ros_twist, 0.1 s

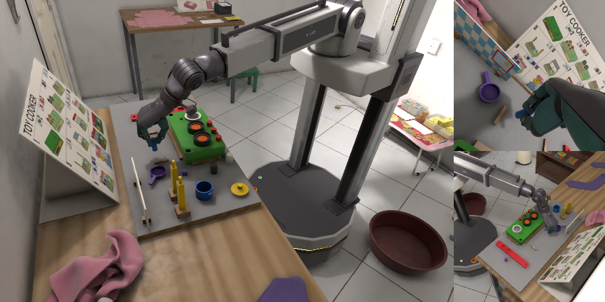R 793 -9 923, -4 -13 -99, 97 -26 0, 8, tips 16 36 122, 23 59 122, 6 57 123, -8 29 64, -16 31 56. Base. Camera 1080 712 1473, -49 -62 -61, -81 59 4

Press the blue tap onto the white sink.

twist: {linear: {x: -0.016, y: -0.041, z: -0.063}, angular: {x: 0.01, y: 0.08, z: -0.23}}
gripper: {position: 0.000}
thumb: {thumb_x: 0.000, thumb_y: 0.000, thumb_z: 0.000}
index: {index_x: 0.000, index_y: 0.000, index_z: 0.000}
middle: {middle_x: 0.000, middle_y: 0.000, middle_z: 0.000}
ring: {ring_x: 0.000, ring_y: 0.000, ring_z: 0.000}
little: {little_x: 0.000, little_y: 0.000, little_z: 0.000}
cmd_vel: {linear: {x: 0.000, y: 0.000}, angular: {z: 0.00}}
